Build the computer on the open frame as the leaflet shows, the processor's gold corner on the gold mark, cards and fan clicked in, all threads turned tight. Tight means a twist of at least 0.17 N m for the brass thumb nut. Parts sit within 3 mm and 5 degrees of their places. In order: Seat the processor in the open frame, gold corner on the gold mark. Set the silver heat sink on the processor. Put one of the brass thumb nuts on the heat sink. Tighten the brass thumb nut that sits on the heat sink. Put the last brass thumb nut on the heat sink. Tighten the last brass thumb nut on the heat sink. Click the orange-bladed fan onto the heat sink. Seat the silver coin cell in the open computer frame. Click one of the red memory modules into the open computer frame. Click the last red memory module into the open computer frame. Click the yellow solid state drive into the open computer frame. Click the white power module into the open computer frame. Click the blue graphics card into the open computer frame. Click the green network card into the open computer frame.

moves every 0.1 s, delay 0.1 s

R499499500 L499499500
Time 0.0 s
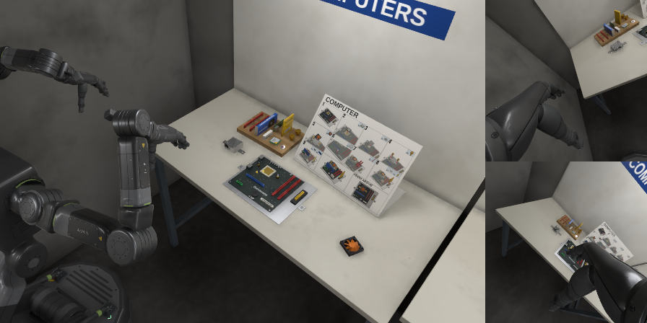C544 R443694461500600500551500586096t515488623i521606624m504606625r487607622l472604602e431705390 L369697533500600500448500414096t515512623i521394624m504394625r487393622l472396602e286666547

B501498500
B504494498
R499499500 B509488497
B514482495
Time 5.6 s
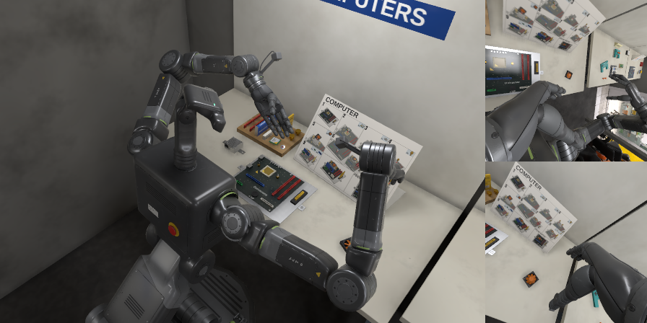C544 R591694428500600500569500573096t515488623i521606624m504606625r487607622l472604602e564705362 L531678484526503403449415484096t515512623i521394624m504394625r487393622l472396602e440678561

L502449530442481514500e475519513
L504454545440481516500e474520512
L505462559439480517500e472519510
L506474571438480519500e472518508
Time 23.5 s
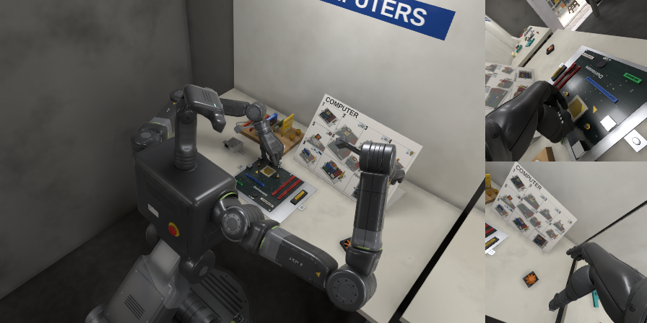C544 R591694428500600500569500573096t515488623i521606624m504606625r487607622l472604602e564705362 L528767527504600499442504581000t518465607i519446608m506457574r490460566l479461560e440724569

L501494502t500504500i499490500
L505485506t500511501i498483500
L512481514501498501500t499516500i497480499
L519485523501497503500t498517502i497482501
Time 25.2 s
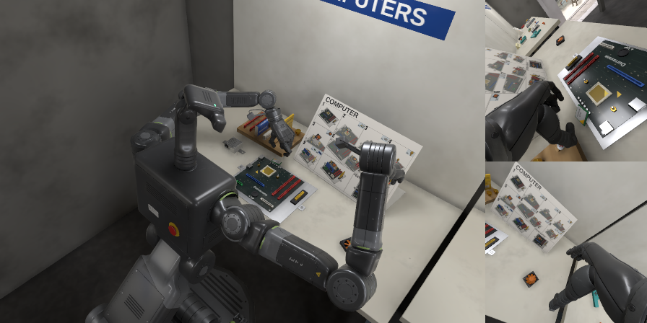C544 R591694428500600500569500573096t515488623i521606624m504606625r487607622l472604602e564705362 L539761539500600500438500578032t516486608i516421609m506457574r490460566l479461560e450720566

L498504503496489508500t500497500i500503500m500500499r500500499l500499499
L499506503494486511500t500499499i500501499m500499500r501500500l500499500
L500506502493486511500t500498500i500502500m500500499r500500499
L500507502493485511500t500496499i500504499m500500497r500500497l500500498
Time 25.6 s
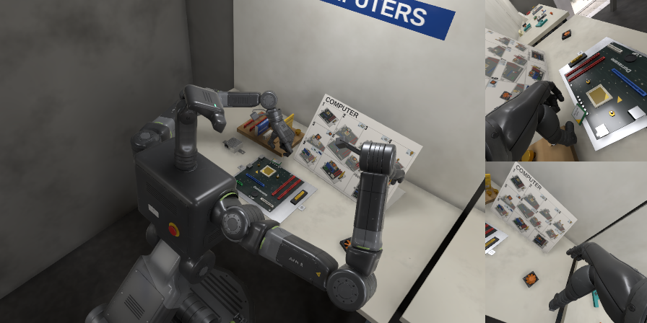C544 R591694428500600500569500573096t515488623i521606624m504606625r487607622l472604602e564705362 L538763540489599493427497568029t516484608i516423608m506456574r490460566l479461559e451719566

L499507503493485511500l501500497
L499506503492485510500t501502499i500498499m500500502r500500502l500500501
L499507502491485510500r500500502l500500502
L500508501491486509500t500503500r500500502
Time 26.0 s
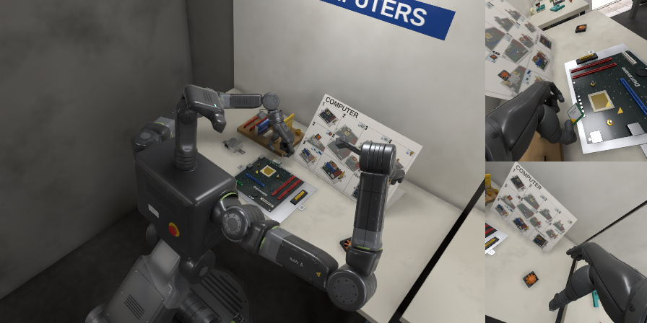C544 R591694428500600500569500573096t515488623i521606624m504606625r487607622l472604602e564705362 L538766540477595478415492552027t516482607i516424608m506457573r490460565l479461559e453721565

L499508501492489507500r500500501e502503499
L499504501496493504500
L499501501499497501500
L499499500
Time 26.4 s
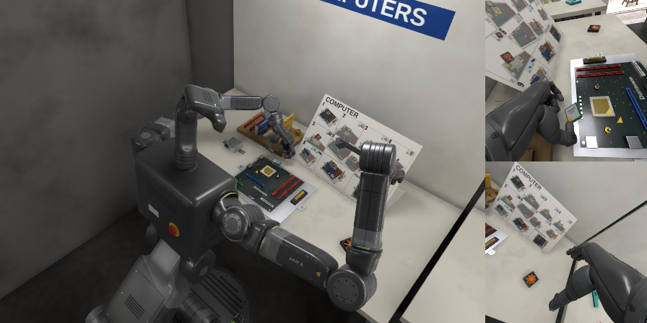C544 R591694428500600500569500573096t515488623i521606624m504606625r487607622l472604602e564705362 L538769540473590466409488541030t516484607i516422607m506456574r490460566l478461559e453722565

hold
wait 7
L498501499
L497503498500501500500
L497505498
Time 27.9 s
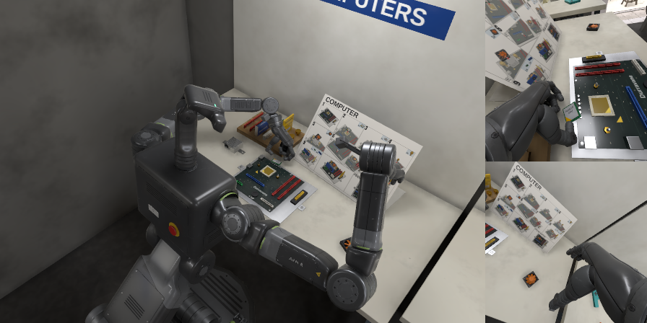C544 R591694428500600500569500573096t515488623i521606624m504606625r487607622l472604602e564705362 L538772539473590467410488542030t516484607i516422607m506456574r490460566l479461559e453724565

L497504498500501501500
L498504498
L498504498
L498503499
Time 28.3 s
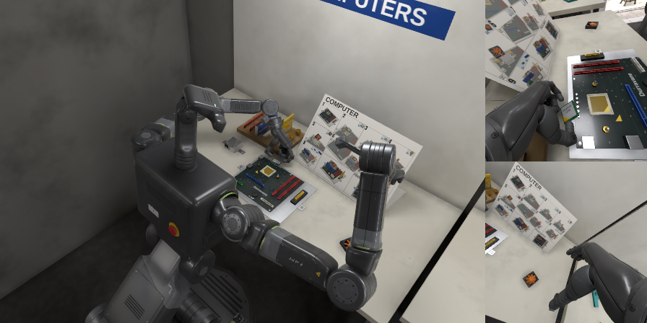C544 R591694428500600500569500573096t515488623i521606624m504606625r487607622l472604602e564705362 L537774538471590467410487542030t516484607i516422607m506456574r490460566l479461559e453725565

L497502499
L497501499
L498502499
L498502499
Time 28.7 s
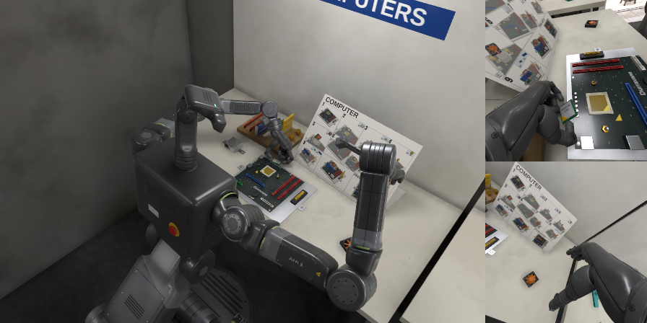C544 R591694428500600500569500573096t515488623i521606624m504606625r487607622l472604602e564705362 L536775538471590467410487542030t516484607i516422607m506456574r490460566l479461559e452725565

L498502499
hold
hold
Lt500498499i500502500
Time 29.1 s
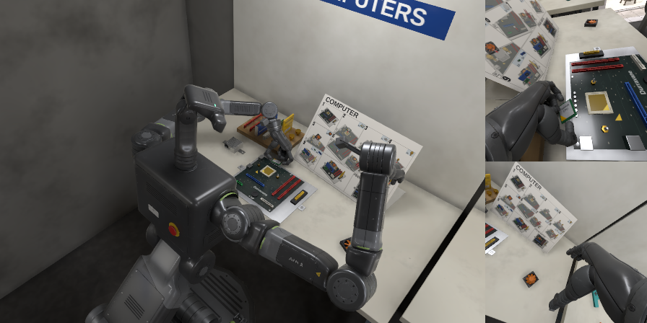C544 R591694428500600500569500573096t515488623i521606624m504606625r487607622l472604602e564705362 L536776538472590467410487542030t516484607i516422607m506456574r490460566l479461559e452726565

Lt501495499i501505500
Lt501495500
Lt501496500i501505500
Li500505500
Lt500498500i500505500
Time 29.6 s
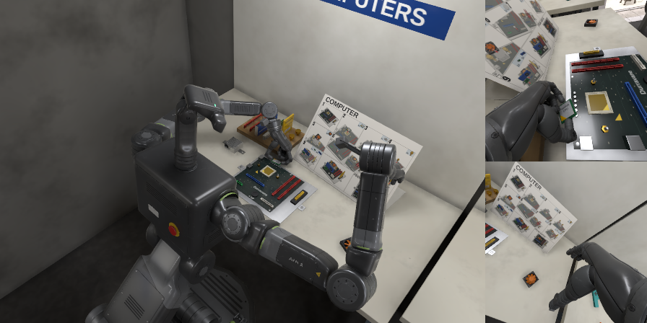C544 R591694428500600500569500573096t515488623i521606624m504606625r487607622l472604602e564705362 L536776538472590467410487542022t517479606i517428607m506456574r490460566l479461559e452726565

Lt499501500i500501500
Lt500498499i501503499m500500498r500500498l500500499
Lt500496499i501504498m500500497r500500497l501500497
Lm500500497r500500497
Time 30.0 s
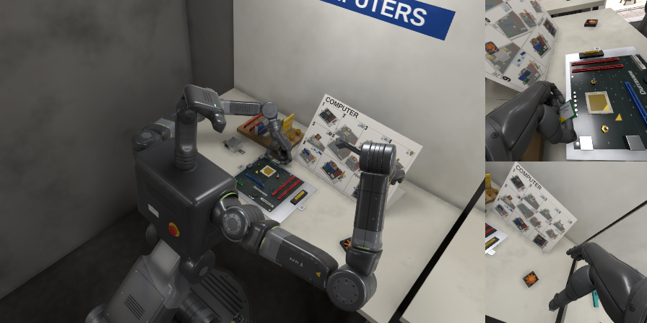C544 R591694428500600500569500573096t515488623i521606624m504606625r487607622l472604602e564705362 L536776538472590467410487542022t516479607i517429608m506456574r490460566l479461559e452726565

Lt500494498i500507498m500500497r500500497l501500497
Lm500500497r500500497
Li501507498m500500497r500500497l500500498
Lm500500497r500500497l500500498
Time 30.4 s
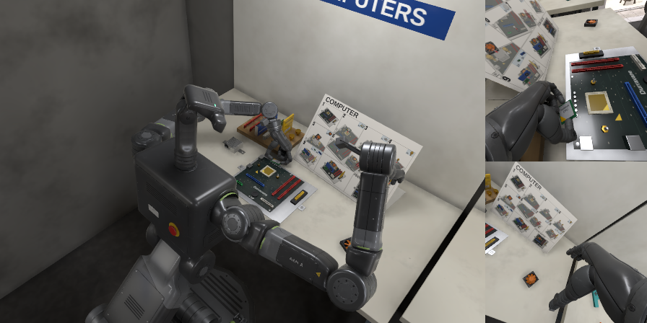C544 R591694428500600500569500573096t515488623i521606624m504606625r487607622l472604602e564705362 L536776538471590467410487543021t517479607i517429608m506456570r490460562l479460556e452726565

L499497500
L499491500m500500497r500499497l500499498
L499484500t500495498i501506498m500500497l500499498
L500479501t500497499i501504499
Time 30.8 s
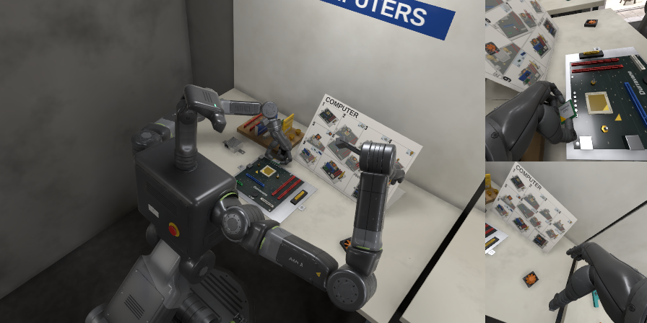C544 R591694428500600500569500573096t515488623i521606624m504606625r487607622l472604602e564705362 L536775538471590467410487542021t517479607i517429608m506456566r490460558l479460553e452725565

L500481501t500498499m500499500r499498500
Lm500500502r499499502l500500501
Ll500500502
L499499500m500500502
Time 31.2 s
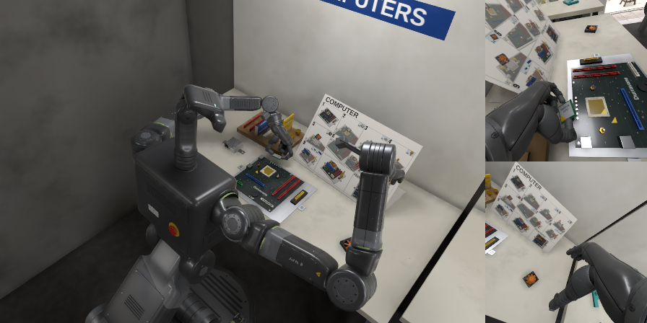C544 R591694428500600500569500573096t515488623i521606624m504606625r487607622l472604602e564705362 L537769538472590467410487542021t517479607i517429608m506456565r490458558l479459552e452723565

hold
L498498500500499500500
L496498497501494498500
L494498494503488497500e480493508
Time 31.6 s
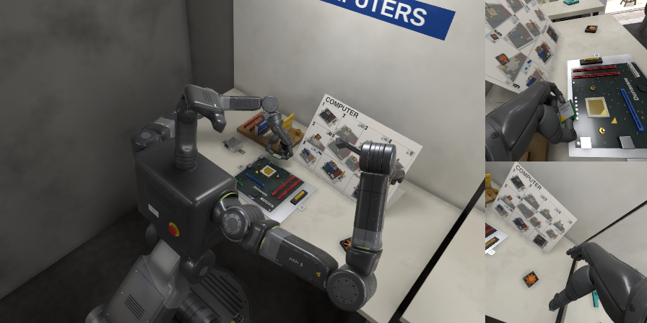C544 R591694428500600500569500573096t515488623i521606624m504606625r487607622l472604602e564705362 L537769538472590467410487541021t517479607i517429608m506456567r490458559l478459554e452723565

L492498493504484496500e475490510
L492498493505483496500
L492499492505483497500
L493498492505484497500
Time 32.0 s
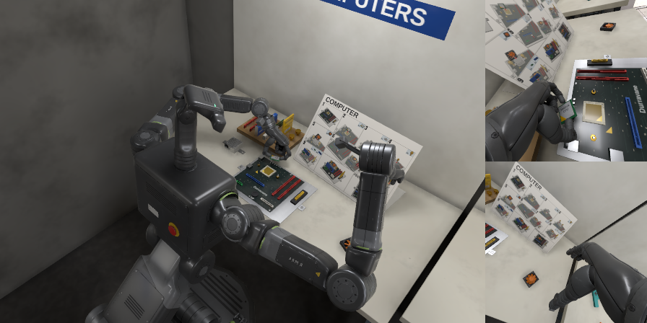C544 R591694428500600500569500573096t515488623i521606624m504606625r487607622l472604602e564705362 L534769535484593468402490520021t517479607i517429608m506456567r490458559l478459554e443719569

L493498493505483497500r500500501
L494498493506483498500
L494498493506483498500
L494499493506483499500t500497499i500505498
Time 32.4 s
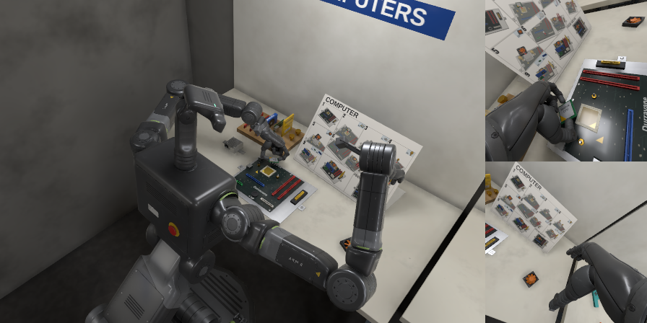C544 R591694428500600500569500573096t515488623i521606624m504606625r487607622l472604602e564705362 L533768532494596473400493496021t517479607i517429608m506456567r490458560l478459554e437714570

L494499493505483499500m500500499r500500499e501488499
L494499493506483499500t500496499i501506498m500500498r500500498l500500499
L494498493506483499500t500495499i501507498m500500497r500499497l500499498
L494499493506483500500i501507497
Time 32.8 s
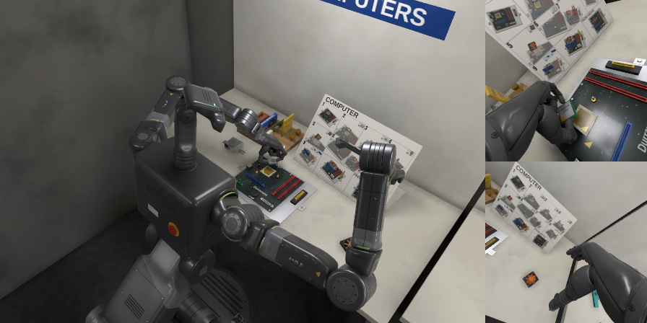C544 R591694428500600500569500573096t515488623i521606624m504606625r487607622l472604602e564705362 L531768529501598481404496471022t517479607i517429608m506456566r490458559l478459553e437710570

L495498493506483501500t500494498m500499498r500499498l500499498
L495499493506483501500
L495499492506483501500t500494498e521494494
L495500492506484501500t500495498i501506498e524493492
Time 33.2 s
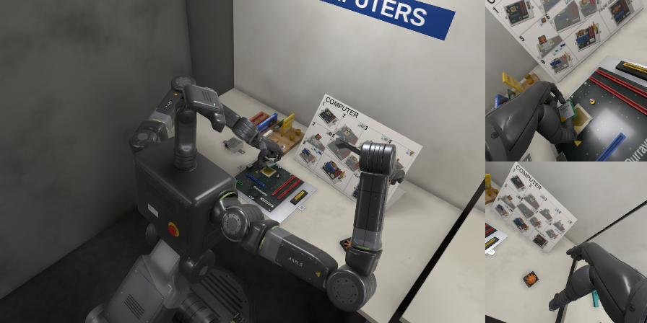C544 R591694428500600500569500573096t515488623i521606624m504606625r487607622l472604602e564705362 L529768527504599489414498449022t517479607i517429608m506455563r490457556l478458551e442709569

L495500492506484502500t500497499i501504499
L494501492505484502500m500501501r500500501l501501501
L495503493504486502500m500501502r500501502l501501502
L496507495503490502500m500501503r500501502l501501502
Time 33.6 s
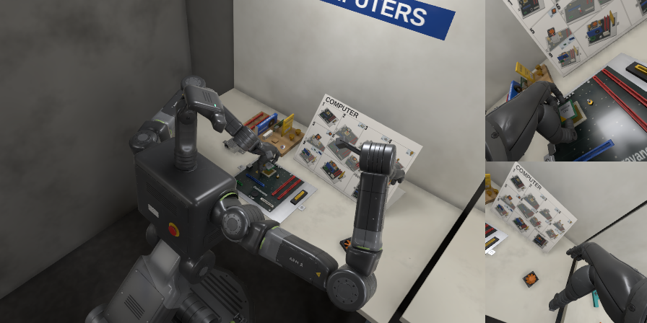C544 R591694428500600500569500573096t515488623i521606624m504606625r487607622l472604602e564705362 L527769524504600498428501431022t517479607i517429608m506455564r490457557l478459552e452707565

L498506498502494502500r500501502l501501502
L498502500501498501500m500500502
Lr500500501
hold
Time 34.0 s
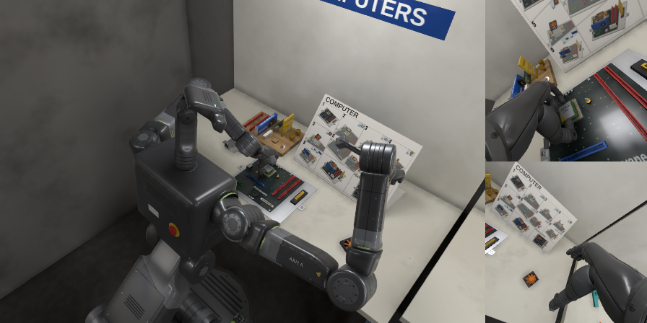C544 R591694428500600500569500573096t515488623i521606624m504606625r487607622l472604602e564705362 L527771523502600501433502426022t517479607i517429608m506456567r490459559l479460554e457708563

hold
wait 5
L500501500500500499500
L500502500
L500503500499500499500
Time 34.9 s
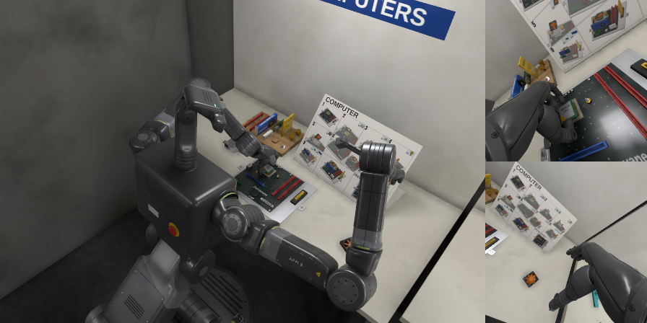C544 R591694428500600500569500573096t515488623i521606624m504606625r487607622l472604602e564705362 L527771523502600501433502426022t517479607i517429608m506456567r490458560l479460554e457708563

L500503500
hold
hold
L499499500
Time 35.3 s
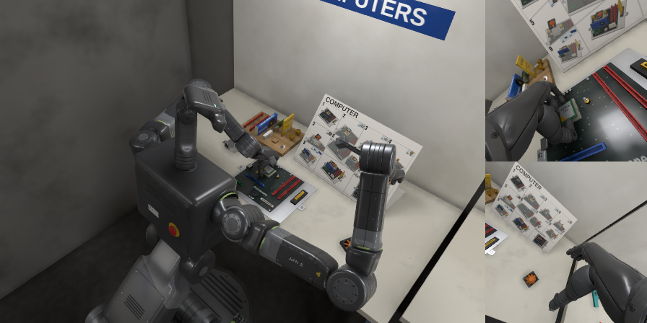C544 R591694428500600500569500573096t515488623i521606624m504606625r487607622l472604602e564705362 L527773523503600500433502426022t517479607i517429608m506456567r490458560l479460554e457709563

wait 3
L499498500
hold
L499498500500501500500
L498499500
L498500500
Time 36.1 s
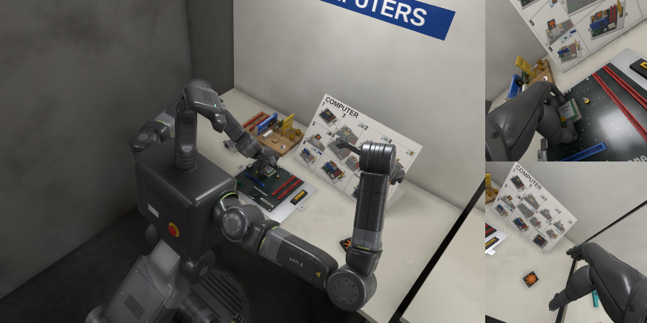C544 R591694428500600500569500573096t515488623i521606624m504606625r487607622l472604602e564705362 L527772523503600500432502426022t517479607i517429608m506456567r490458560l479460554e457709563

L499502500
L499502500
L499502500
L499502500
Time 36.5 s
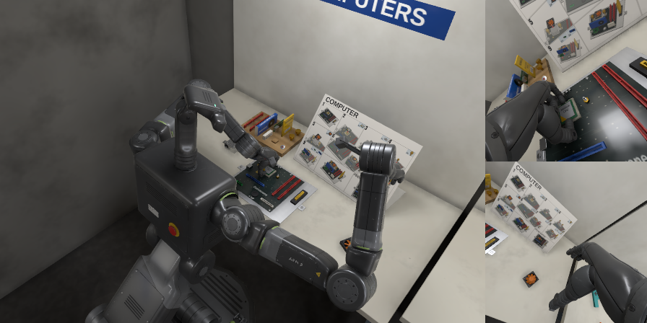C544 R591694428500600500569500573096t515488623i521606624m504606625r487607622l472604602e564705362 L527773523503600500432502426022t517479607i517429608m506456567r490458560l479460554e457710563

hold
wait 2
Lt500499499i500502499
Lt501500500i500501500
Lt500501500i500499500
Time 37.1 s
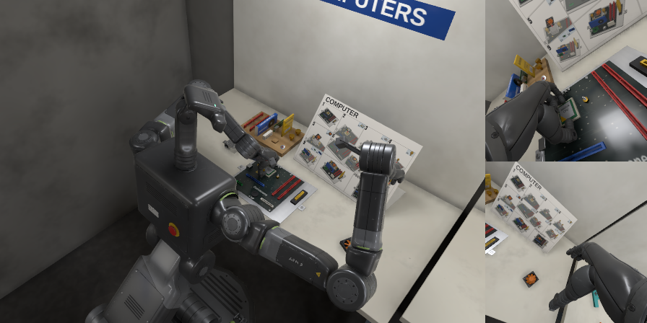C544 R591694428500600500569500573096t515488623i521606624m504606625r487607622l472604602e564705362 L527774523503600500432502426022t517479607i517429608m506456567r490458560l479460554e457710563

Lt500502500i500498500
Lt499503500i500497500
Lt499504500i499494500m500500503r500500502l500500502
Lm500501505r500502503l500500503
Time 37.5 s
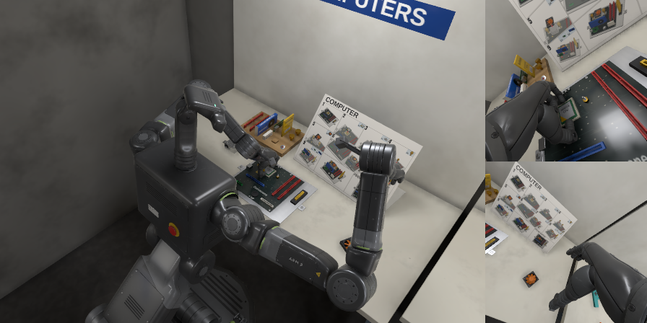C544 R591694428500600500569500573096t515488623i521606624m504606625r487607622l472604602e564705362 L527774523503600500432502426025t517481607i517427608m506456567r490458560l479460554e457710563

Lm500501505r500502503
Lm500500504r500501503l500500502
Ll500500502
Lr500500502
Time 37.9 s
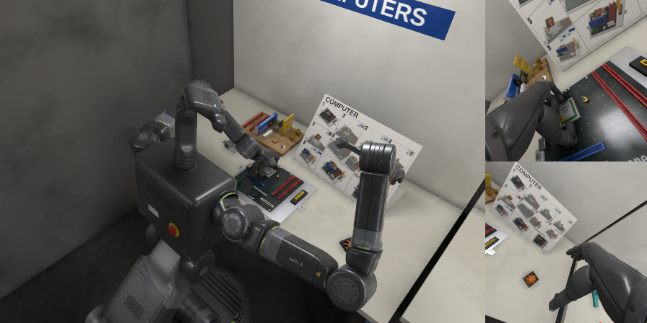C544 R591694428500600500569500573096t515488623i521606624m504606625r487607622l472604602e564705362 L527774523503600500432502426029t516484607i516422608m506457573r490460564l478460557e457710563

Lr500500502
Ll500501501
hold
Ll501501501
L499498501
L499493501
L499486500
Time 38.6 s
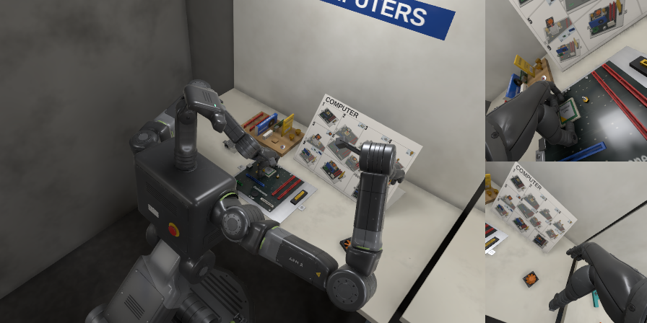C544 R591694428500600500569500573096t515488623i521606624m504606625r487607622l472604602e564705362 L527774523503600500432502426030t516484607i516422608m506456574r490460566l479461560e457710563

L499481500e499486499
L499481500
L498487500
hold
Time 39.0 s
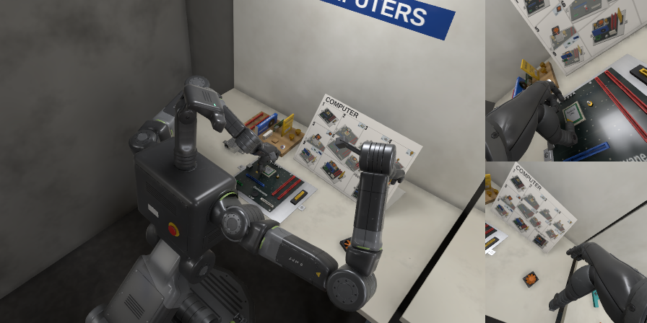C544 R591694428500600500569500573096t515488623i521606624m504606625r487607622l472604602e564705362 L527767523503600500432502426030t516484607i516422608m506456574r490460566l479461560e456706563

hold
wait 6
Li500500501m500500501
Lt501503507i500494509m500500510
Lt502512515i502484516m499490531
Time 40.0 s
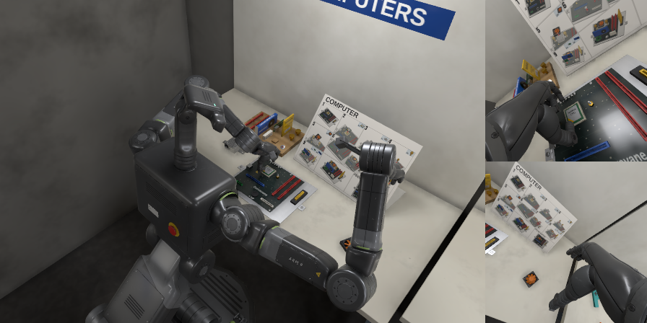C544 R591694428500600500569500573096t515488623i521606624m504606625r487607622l472604602e564705362 L527767523503600500432502426030t516484608i516422609m506456575r490460566l479461560e456705563

Lt500522515i506477513m499462546
Lt498522508i505483506m500447538
Lt500516501i505493501m501455518
Lt498507499i503497500m501471502
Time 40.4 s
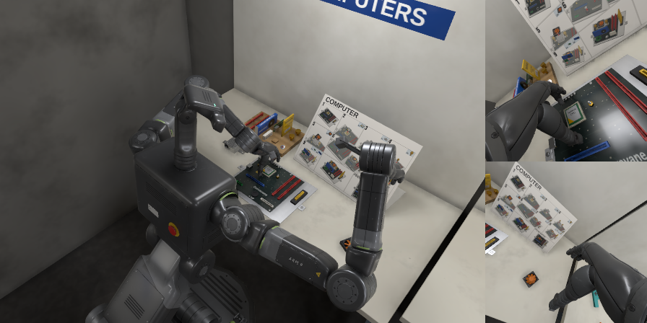C544 R591694428500600500569500573096t515488623i521606624m504606625r487607622l472604602e564705362 L527767523503600500432502426089t516508624i521396625m505413626r490460566l479461560e456705563

hold
hold
L494495513t500494502i500508501m500506500
L489490527t500489501i500514501m500512500
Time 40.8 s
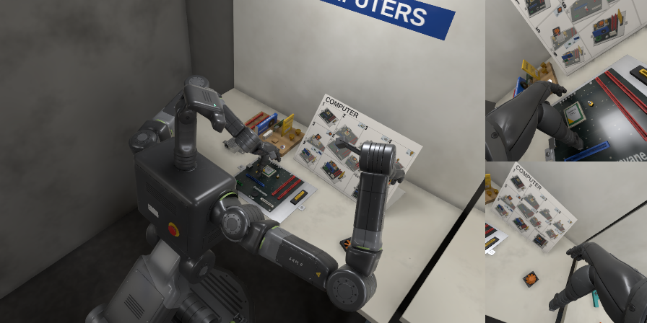C544 R591694428500600500569500573096t515488623i521606624m504606625r487607622l472604602e564705362 L527767523503600500432502427096t515512623i524395625m506394625r490460566l479461560e456705563

L482486539t500486501i500512500m500512500
L478485543500500500500i500504500m500505500e456491513
L473486546500499501500t500497500i500502500m500505500e450491512
L469487545t500497500i500503500m500503500e448496509
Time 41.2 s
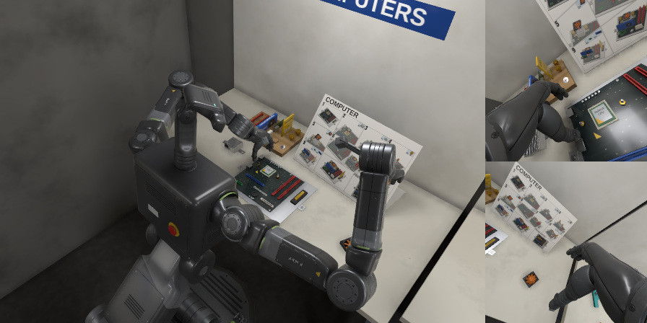C544 R591694428500600500569500573096t515488623i521606624m504606625r487607622l472604602e564705362 L520761539503600500432502426075t515498624i523408625m506406625r490460566l479461560e441703568

L464490541t500489500i500507500m500506499r500499498l500500498e445500506
L460493536501500501500t500497500i500501500m500501500r500499500l500500499e444502503
L457496531t500503500i500497500l500500501e443503499
L456500528500499501500r500500501l500500501e446505495
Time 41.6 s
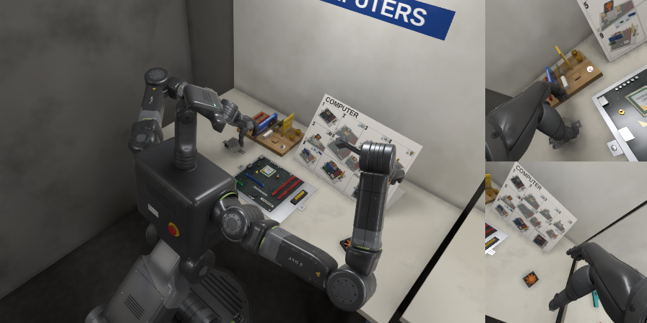C544 R591694428500600500569500573096t515488623i521606624m504606625r487607622l472604602e564705362 L505758556501600500433501426065t515492625i523412626m506411625r490459566l479461559e418702571

L464506520
L476510513
L489508507
hold
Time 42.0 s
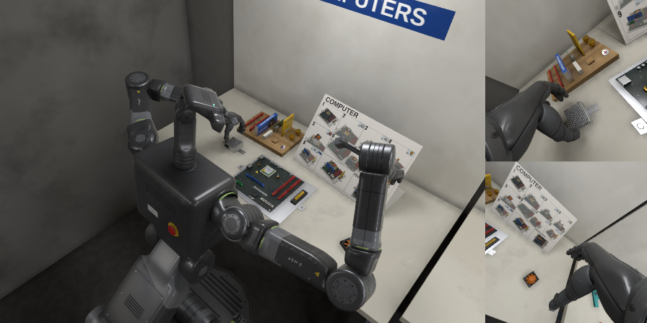C544 R591694428500600500569500573096t515488623i521606624m504606625r487607622l472604602e564705362 L492761563501600500433501425072t515497625i523410625m506410625r490460566l479461560e400705569

L500500500
hold
hold
L499499500
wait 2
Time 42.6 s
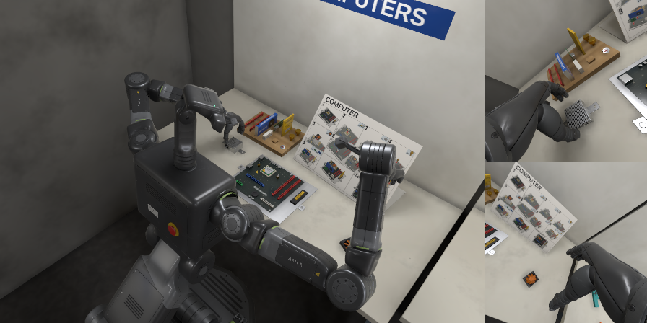C544 R591694428500600500569500573096t515488623i521606624m504606625r487607622l472604602e564705362 L492761563500600500433500425072t515497625i523409625m506410625r490460566l479461560e399706569

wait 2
L500511500
L500522500
L500526501
L500520501
